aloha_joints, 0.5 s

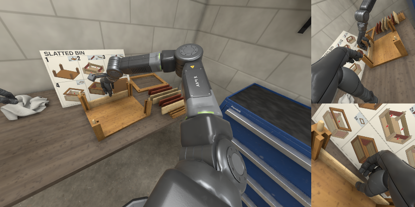R joints -49 128 46 91 79 -47 51, 615 -350 81, 0 -2 -100, 99 -12 0, 20, tips 15 29 125, 21 64 125, 4 64 125, -12 65 121, -28 67 109. L joints 87 21 -45 69 105 -81 -44, 578 21 213, 1 -35 -94, -2 94 -35, 96, tips 15 12 123, 21 -106 124, 4 -106 125, -13 -107 122, -28 -104 102. Torso joints 186. Base. Head -54 36. Camera 125 -73 477, 37 -66 -65, -80 -58 13
[1.527, 0.365, -0.793, 1.204, 1.830, -1.421, -0.762, 1.00, 0.015, 0.012, 0.123, 0.021, -0.106, 0.124, 0.004, -0.106, 0.125, -0.013, -0.107, 0.122, -0.028, -0.104, 0.102, -0.853, 2.233, 0.811, 1.595, 1.381, -0.813, 0.897, 0.21, 0.015, 0.029, 0.125, 0.021, 0.064, 0.125, 0.004, 0.064, 0.125, -0.012, 0.065, 0.121, -0.028, 0.067, 0.109, 0.186, 0.000, 0.000, 0.000, -0.951, 0.620]

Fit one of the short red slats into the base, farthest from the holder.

[1.527, 0.365, -0.794, 1.202, 1.830, -1.421, -0.763, 1.00, 0.015, 0.012, 0.123, 0.021, -0.106, 0.124, 0.004, -0.106, 0.125, -0.013, -0.107, 0.122, -0.028, -0.104, 0.102, -0.670, 2.191, 0.820, 1.603, 1.485, -0.998, 0.880, 0.21, 0.015, 0.029, 0.125, 0.021, 0.064, 0.125, 0.005, 0.064, 0.124, -0.013, 0.064, 0.122, -0.028, 0.067, 0.109, 0.186, 0.000, 0.000, 0.000, -0.949, 0.620]
